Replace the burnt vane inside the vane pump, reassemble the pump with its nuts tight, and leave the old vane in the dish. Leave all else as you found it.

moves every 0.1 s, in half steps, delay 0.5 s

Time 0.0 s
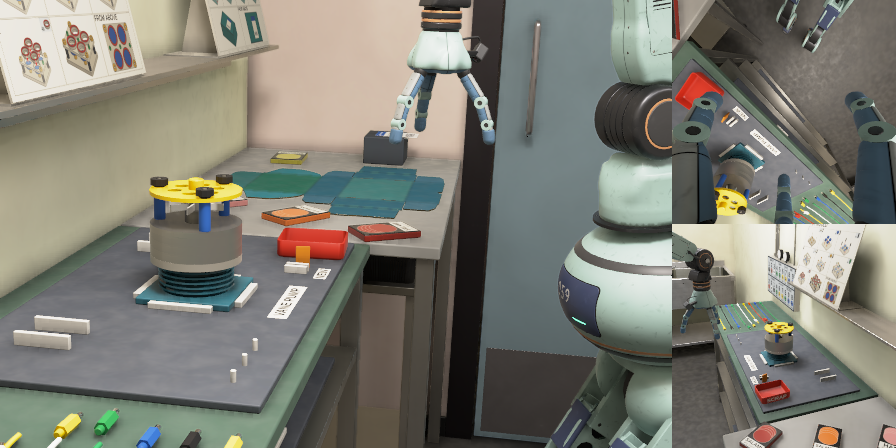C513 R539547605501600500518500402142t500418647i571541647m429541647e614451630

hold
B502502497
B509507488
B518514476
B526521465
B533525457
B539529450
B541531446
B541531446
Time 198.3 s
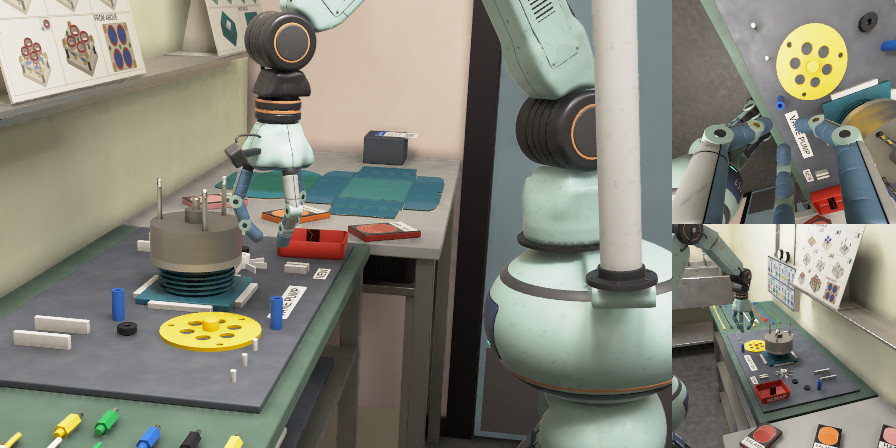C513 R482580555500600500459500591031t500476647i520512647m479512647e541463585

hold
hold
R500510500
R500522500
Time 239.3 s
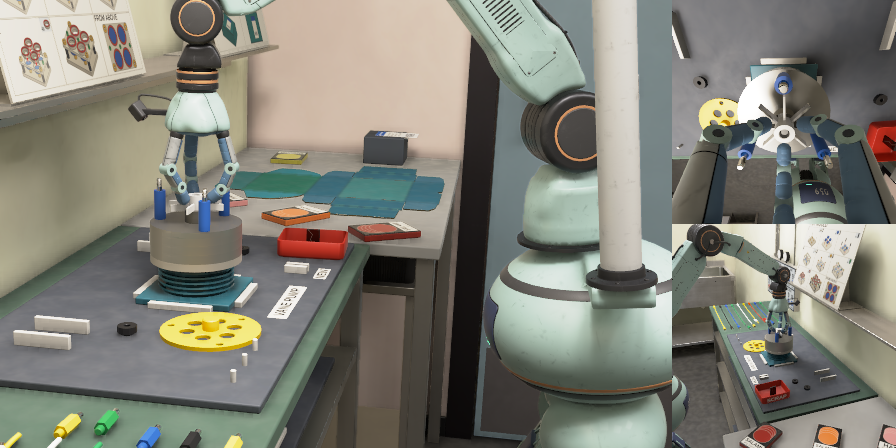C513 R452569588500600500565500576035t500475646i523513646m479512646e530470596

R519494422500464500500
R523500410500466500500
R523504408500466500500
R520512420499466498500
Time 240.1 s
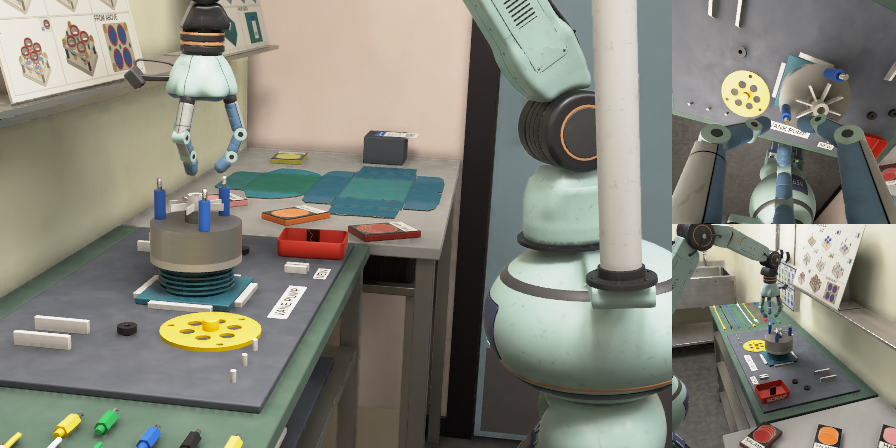C513 R456556572500600500534500594035t500474646i522513647m478513647e536465591

R507576470500466500500
R506590479500466500500
R502594487498468501500
R502588493498474501500
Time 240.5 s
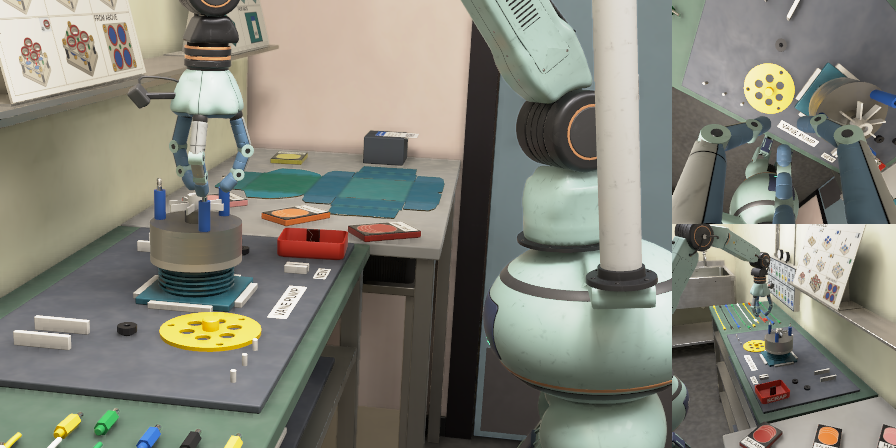C513 R459561556500600500508500600035t500474646i522513647m478513647e535467585

R502576499500482500500
R501556502500490500500
R500534500
R500516500
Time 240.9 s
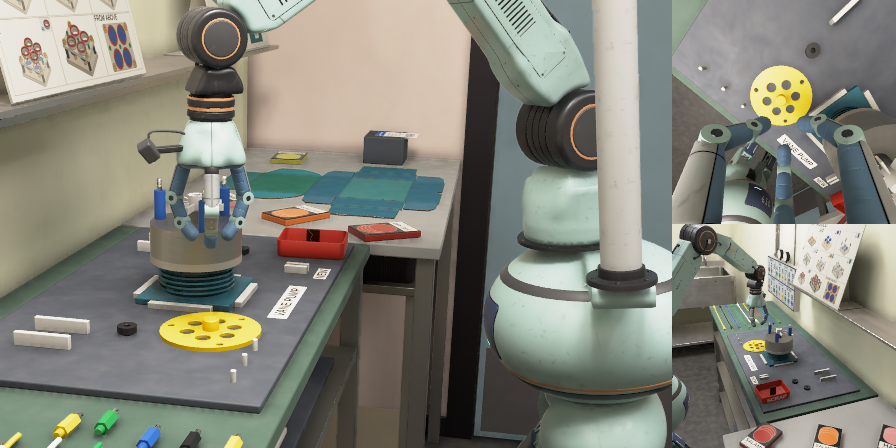C513 R461577549500600501482499598035t500474646i522513647m478513647e530472580

hold
R500500500
hold
hold
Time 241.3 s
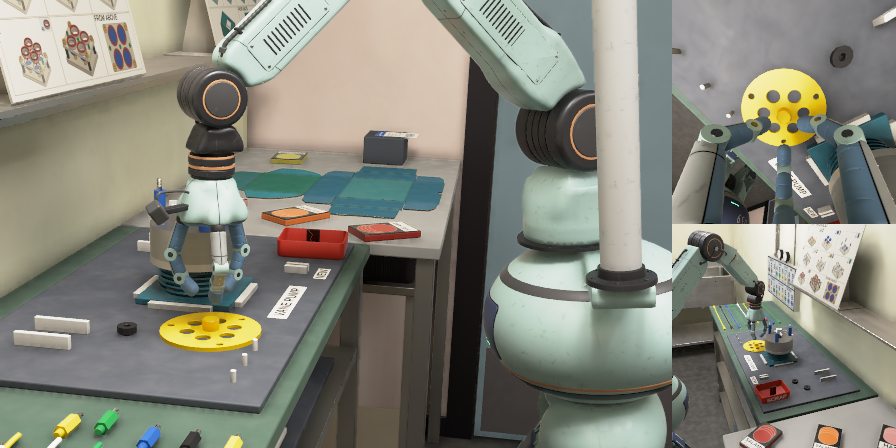C513 R461594548500600500467500594035t500474646i522513647m478513647e523479577

R500508500
R500518500
R500526500
R500530500
R500526500
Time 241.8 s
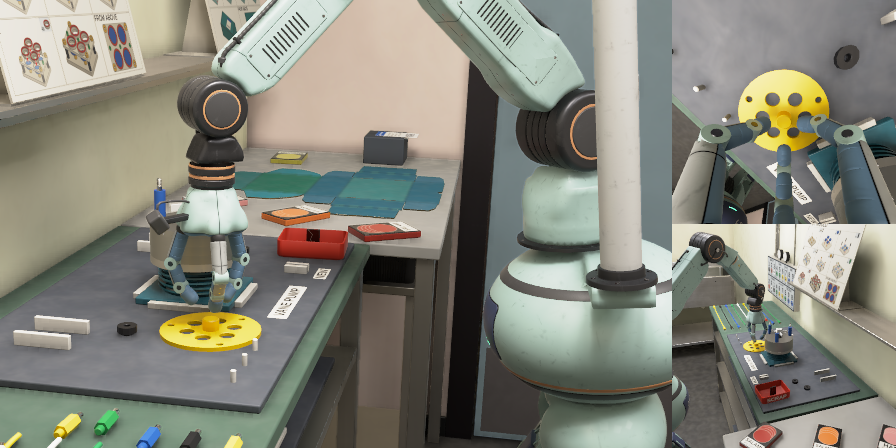C513 R461596548500600500467500595035t500474646i522513647m478513647e523479577

R500516500
R500508500
hold
hold
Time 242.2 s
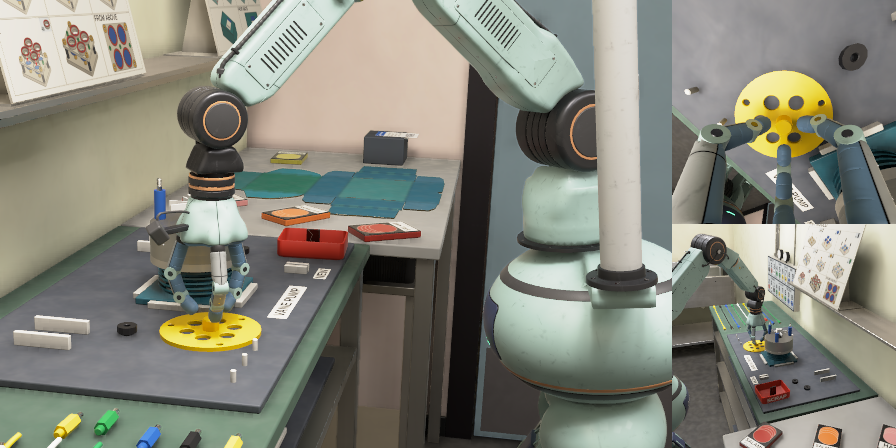C513 R461600548500600500468500595035t500474646i522513647m478513647e521480577

hold
Rt500504501i496498500m505497500
hold
Rt500504500i496497500
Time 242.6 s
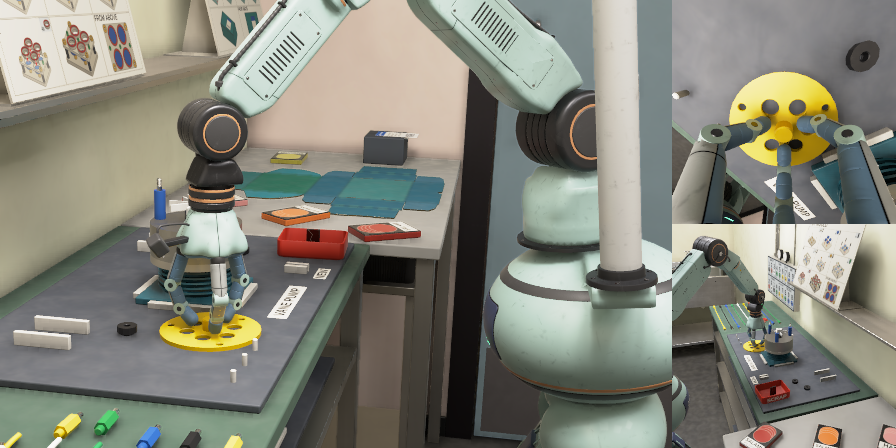C513 R461603548500600500468500595035t500474646i522513647m478513647e520482576

Rt500506500i495497500m505497500
Rt500506500m505497500
Rt500505500i495498500m505497500
Rt500501500i495497500m501499500
Rt500505498i495497498m506497497
Rt500511495i488493493m513492493
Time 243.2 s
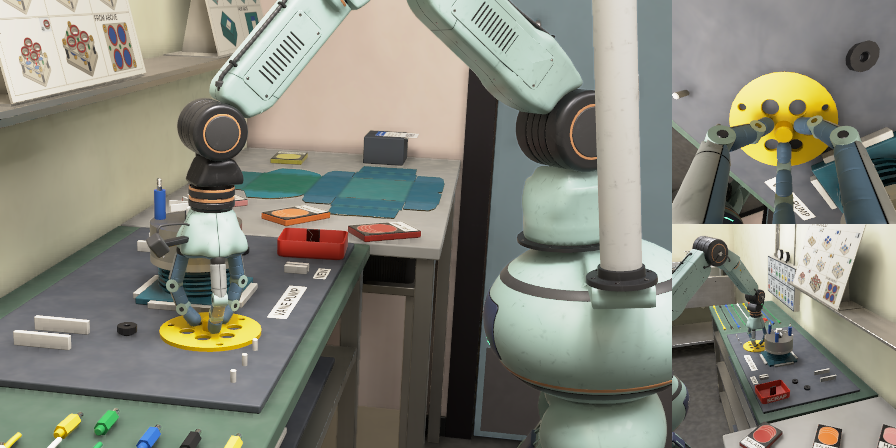C513 R461603548500600500468500595025t500479647i518510647m483510647e520482576

Rt500512494i486492491m515491491
hold
R500498500m514492492
R500486500
R500468500
R500442500
R500418500t500512494
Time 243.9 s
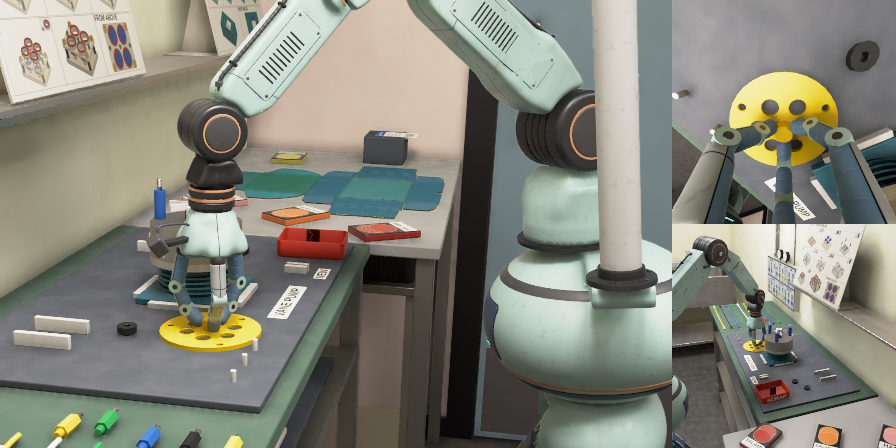C513 R461603548500600500468500595017t500483647i515508647m486508647e520482576

R501402502t500513494i484491491m516490490
R501396502t500514493i483490490m518489489
R499394504t500515492i482489488m519489488
R496394508
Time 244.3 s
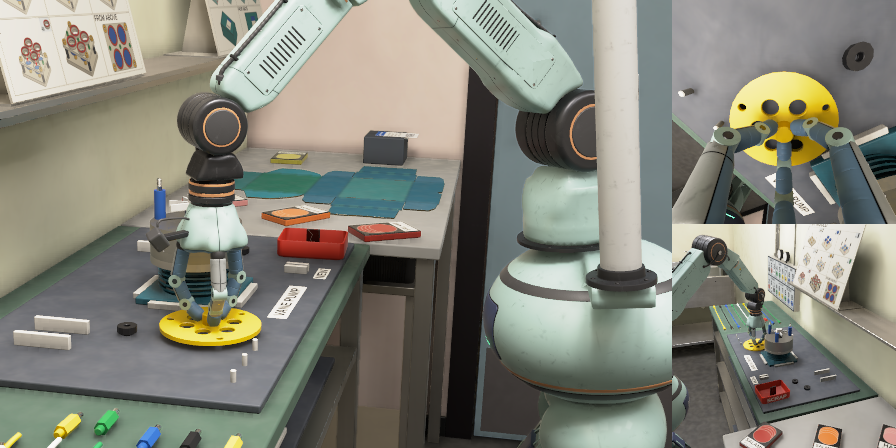C513 R461600548500600500467500595017t500483647i515508646m486508647e521481576

R495404516i482489489
R493420525
R490446539
R487472551
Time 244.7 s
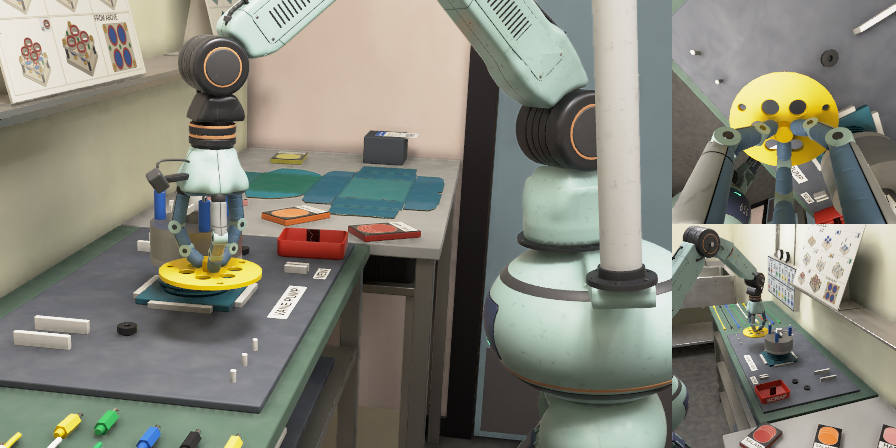C513 R462580549500600500468500595017t500484646i515508646m486508647e529472580

R481488569
R476494588
R474496601
R474498601
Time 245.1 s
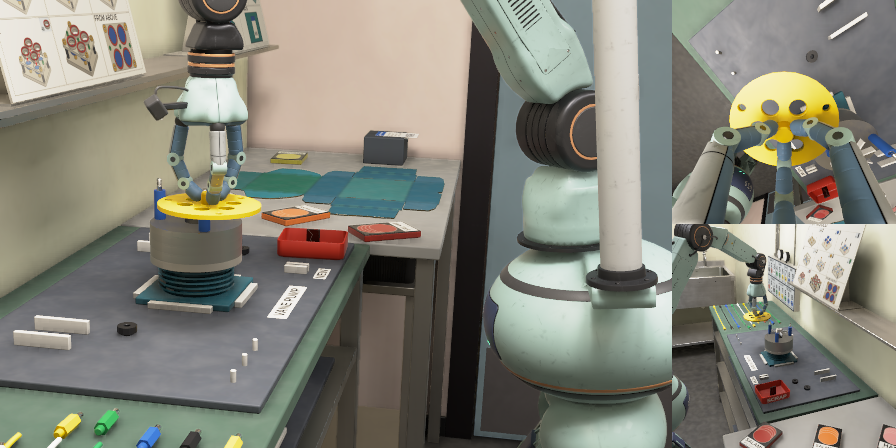C513 R461559552500600500467500595016t500484646i514508646m486508646e536466584

R478504589
R483510571
R489516544
R494518519
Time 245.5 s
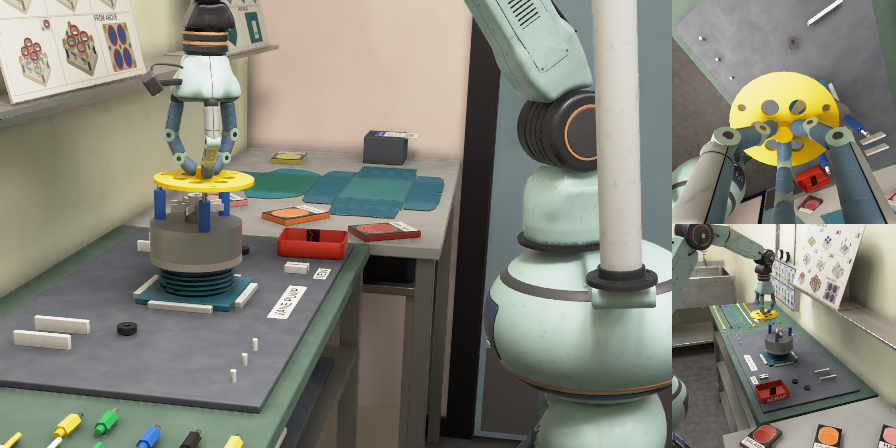C513 R457555567500600499467501595016t500484646i514508646m486508646e536465589

R499512504
R500504500
hold
hold
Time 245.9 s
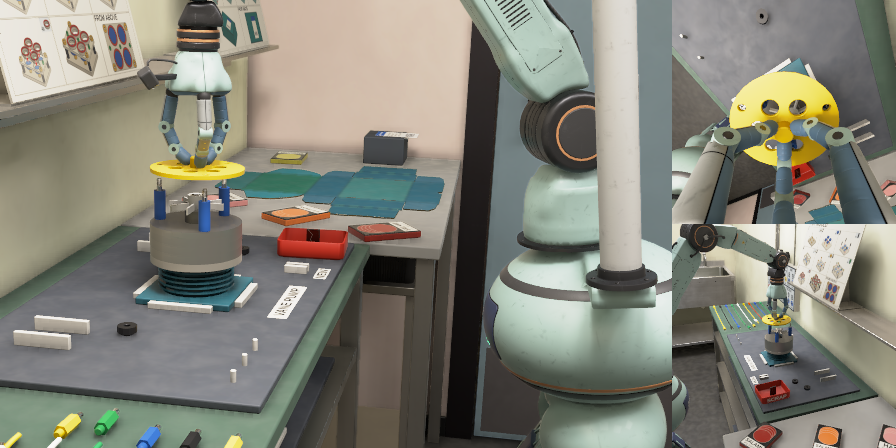C513 R452556587500600499467501595016t500484646i514508646m486508646e533467596

R500500500
R500504500
R500508500501498502500
R500510500
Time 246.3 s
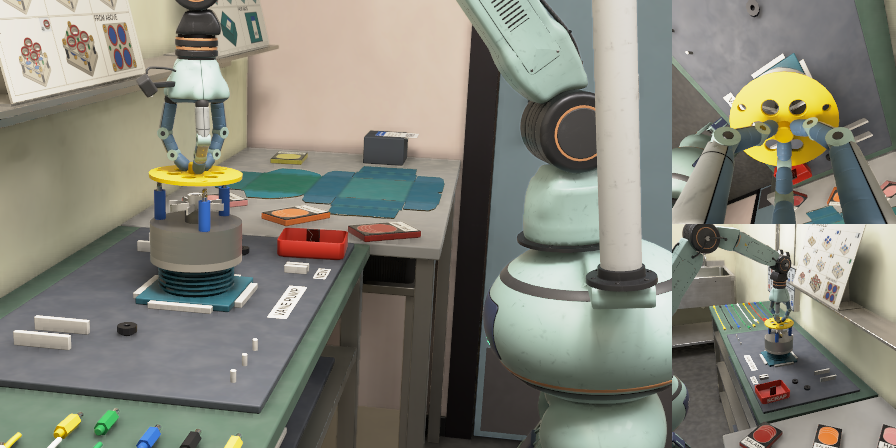C513 R451559588500600500467500595016t500484646i514508646m486508646e533467596

R502510499
R502510499
R500510500
R500510500
R500510500
